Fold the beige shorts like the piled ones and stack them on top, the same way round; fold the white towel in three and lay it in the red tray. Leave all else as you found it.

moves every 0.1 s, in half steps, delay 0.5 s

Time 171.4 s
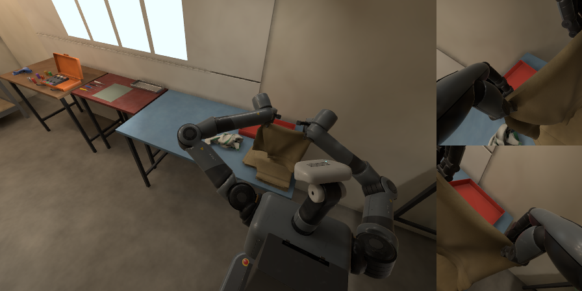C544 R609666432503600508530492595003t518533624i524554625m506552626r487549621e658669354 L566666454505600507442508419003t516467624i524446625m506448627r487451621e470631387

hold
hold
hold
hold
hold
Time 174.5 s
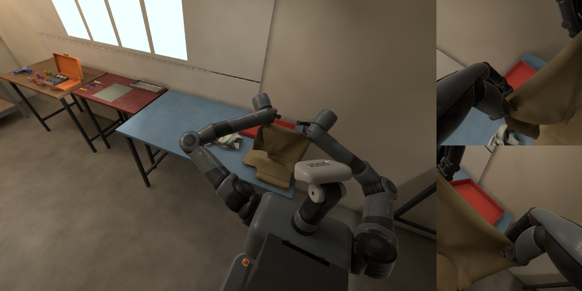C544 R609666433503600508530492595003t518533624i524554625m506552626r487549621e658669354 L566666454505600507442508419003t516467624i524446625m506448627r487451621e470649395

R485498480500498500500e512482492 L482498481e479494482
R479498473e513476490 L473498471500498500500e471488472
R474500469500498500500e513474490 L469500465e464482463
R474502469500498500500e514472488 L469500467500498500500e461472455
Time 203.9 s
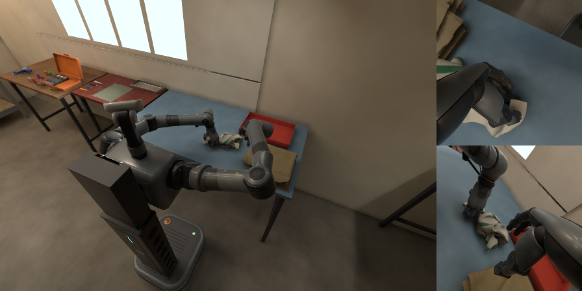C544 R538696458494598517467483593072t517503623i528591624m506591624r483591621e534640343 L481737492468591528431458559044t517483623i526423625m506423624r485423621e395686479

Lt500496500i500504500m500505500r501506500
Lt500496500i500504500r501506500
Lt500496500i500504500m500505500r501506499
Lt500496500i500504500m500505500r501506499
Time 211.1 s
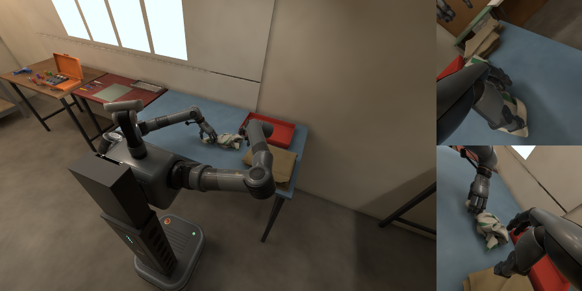C544 R538696458494598517467483593072t517503623i528591624m506591624r483591621e534641343 L479734496500600500414500551070t517497624i527410625m506410625r484411621e378697479

L480480511
L481486509
L484490506e489492504
Le494490504
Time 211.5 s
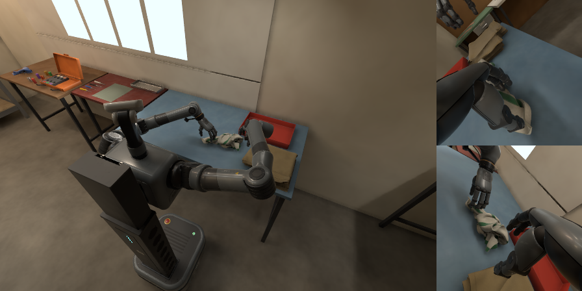C544 R538696458494598517467483593072t517503623i528591624m506591624r483591621e534641343 L478727496500600501414500551070t517497624i527410625m506410625r484410621e377694480

hold
hold
hold
L499500502500492500500t500497500i500503500m500503500r500503500
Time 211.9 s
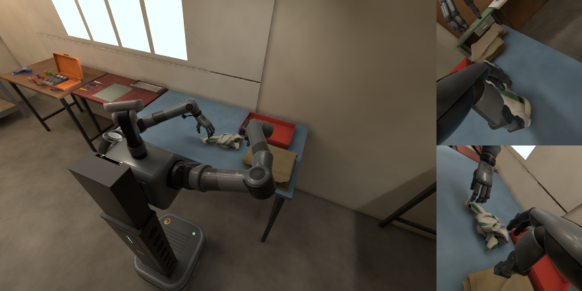C544 R538696458494598517467483593072t517503623i528591624m506591624r483591621e534641343 L474723498500600501414500551070t517497624i527410625m506410625r484410621e374693480

L498498504499484502500t500492500i499508500m500508500r501508500
L498498506499476502500t500488500i499512500m500512500r501512500
L499498508500468500500t500497500i500502500m500501500r501506500
L496498509500464500500t501487499i500506499m500503499r500506500
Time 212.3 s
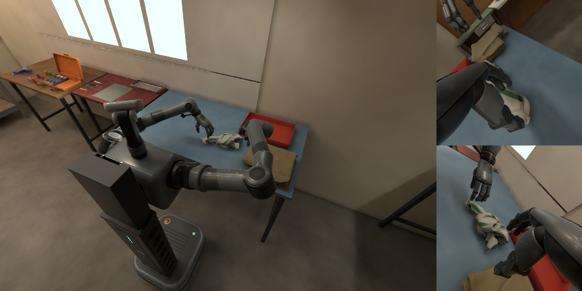C544 R538696458494598517467483593072t517503623i528591624m506591624r483591621e534640343 L473722499500600501414500551070t517497624i527410625m506410625r484410621e373691481

L497496507500466500500t500498500i500503500m500503500
L499498508500466500500t500497500
L499498508499464502500t500493499i500505500m500504500r500501500
L499498508499464502500t499500500i500501500m500501500
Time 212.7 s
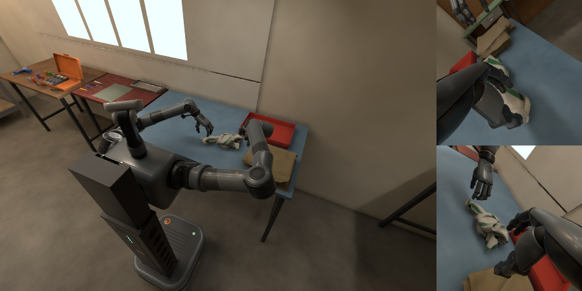C544 R538696458494598517467483593072t517503623i528591624m506591624r483591621e534640343 L473722500499600500407499538053t517488624i527419625m506419625r484419621e371692481

L497498507500466500500t500501500
L497498507502466501500i500498500
L499500506502466501500
L499500506500466500500
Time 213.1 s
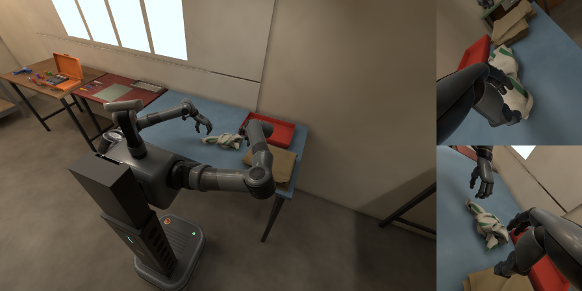C544 R538696458494598517467483593072t517503623i528591624m506591624r483591621e534640343 L473722501499600500401499512045t517484624i526422625m506422625r485423621e367693480

L499500506499466502500
L499500506499464502500
L500500504500464500500
L498500504500466500500
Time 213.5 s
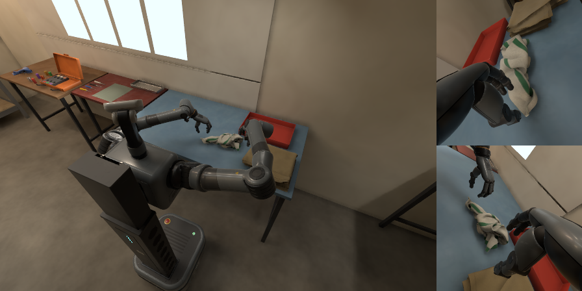C544 R538696458494598517467483593072t517503623i528591624m506591624r483591621e534640343 L472721503498600499401498485044t517483623i526423625m506423625r485423621e364694480

L498500504501466503500
L500500504501466503500e512498503
L502500505499466502500
L500500504500466500500
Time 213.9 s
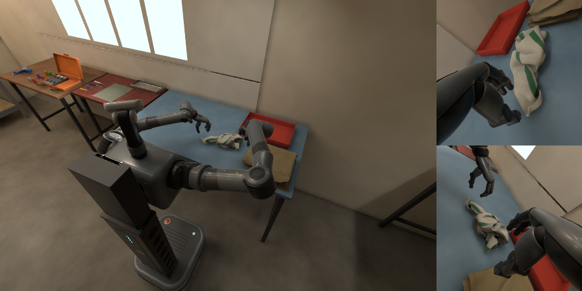C544 R538696458494598517467483593072t517503623i528591624m506591624r483591621e534640343 L472721505498600498409497459045t517484623i526423624m506423625r485423621e365695479

L501500503500464500500
L501502503497464501500
L503502503497466501500
L500504504499466502500
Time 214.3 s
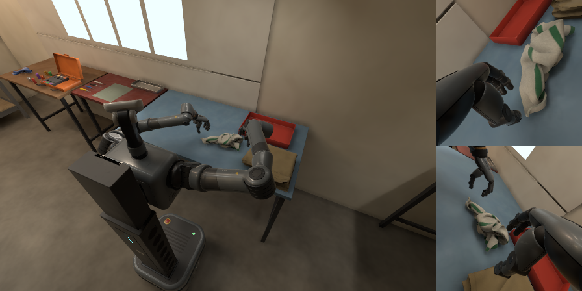C544 R538696458494598517467483593072t517503623i528591624m506591624r483591621e534641343 L472721506497600498423496436045t517484623i526423624m506423625r485423621e367696479

L500506504499466502500
L500508504499466502500
L501508503499466502500
L501508503498464499500
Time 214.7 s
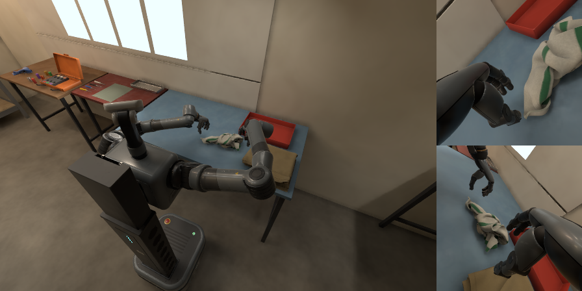C544 R538696458494598517467483593072t517503623i528591624m506591624r483591621e534641343 L472721506498600496443495418045t517484623i526423624m506423625r485423621e371697479

L501508503498464499500
L501508503499466502500e528498497
L502508501499466502500
L501508503497466501500
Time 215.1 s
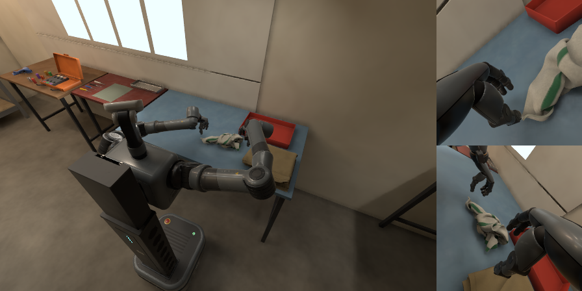C544 R538696458494598517467483593072t517503623i528591624m506591624r483591621e534641343 L472723507498600494467494406045t517484623i526423624m506423625r485423621e376698478

L499508502497466501500
L499508502499466502500
L500508500499466502500
L500514500499464502500
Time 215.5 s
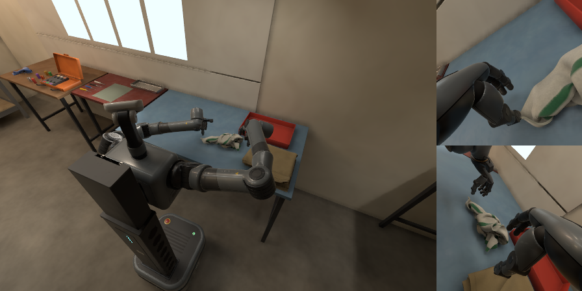C544 R538696458494598517467483593072t517503623i528591624m506591624r483591621e534641343 L473725508500600493494493400045t517484623i526423624m506423625r485423621e382699477

L500522500500466500500
L500526500500474500500
L498526499500480500500
L498514499
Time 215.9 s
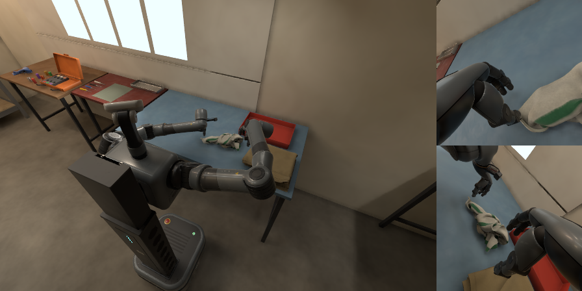C544 R538696458494598517467483593072t517503623i528591624m506591624r483591621e534641343 L473726508502600492520492402045t517484623i526423624m506423625r485423621e389700475

L501504498500498500500
L500500500
hold
hold
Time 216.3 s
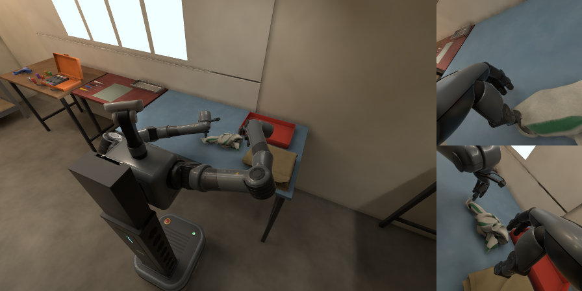C544 R538696458494598517467483593072t517503623i528591624m506591624r483591621e534641343 L473731509503600492542491410045t517484623i526423624m506423625r485423621e394702472

hold
L500504500
L499508502
L497514501
L497518501e495500502
L497518501
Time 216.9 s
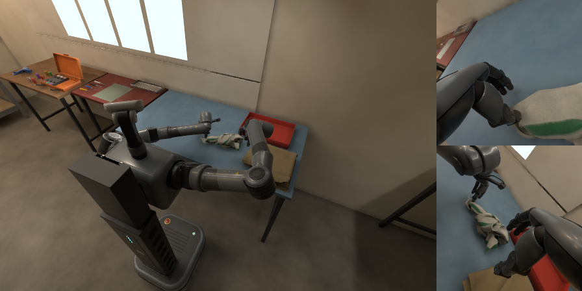C544 R538696458494598517467483593072t517503623i528591624m506591624r483591621e534641343 L473732508504600492545491411045t517484623i526423624m506423625r485423621e395703471

L499516502
L500516500
L500510500
L500506500
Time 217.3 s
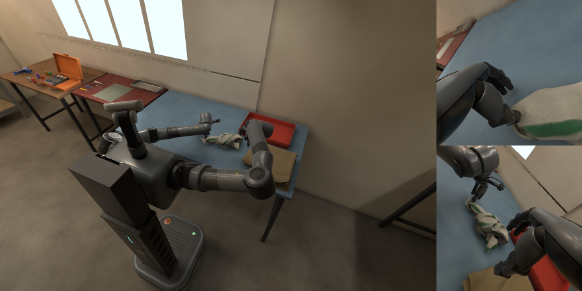C544 R538696458494598517467483593072t517503623i528591624m506591624r483591621e534641343 L473735509504600492544491411045t517484623i526423624m506423625r485423621e395703471

hold
L500500500
hold
hold
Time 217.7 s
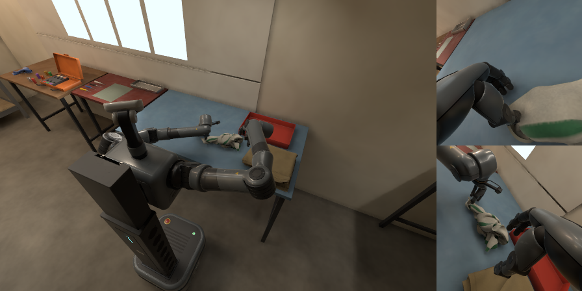C544 R538696458494598517467483593072t517503623i528591624m506591624r483591621e534641343 L473738509504600492545491411045t517484623i526423624m506423625r485423621e394704471

L500502500
L500506500
L500508500
L500508500
hold
L498508499
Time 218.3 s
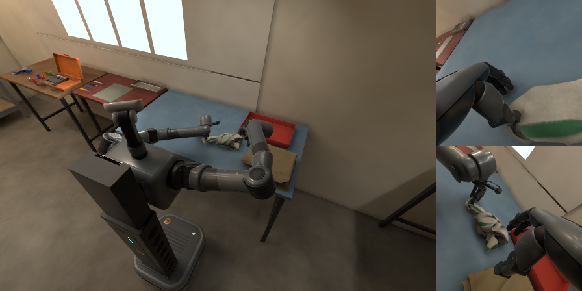C544 R538696458494598517467483593072t517503623i528591624m506591624r483591621e534641343 L473739509504600492544491411045t517484623i526423624m506423625r485423621e394704471

hold
hold
Lt500499500
hold
hold
